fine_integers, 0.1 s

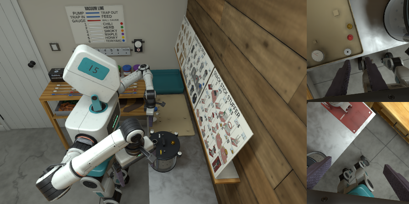R 359 -338 1295, 0 0 -100, -72 -70 0, 128. L 323 204 999, 0 -1 -100, 6 -100 1, 36. Base. Camera 481 -702 1997, -11 75 -66, 99 15 -1
35874,-33761,129465,-28929,12238,-2,12800,32294,20398,99854,31323,898,-57,3607,0,0,0

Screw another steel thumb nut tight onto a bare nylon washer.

35910,-33766,129455,-28943,12245,-8,12800,32397,23474,96054,31297,2678,15,3607,9,-3,1
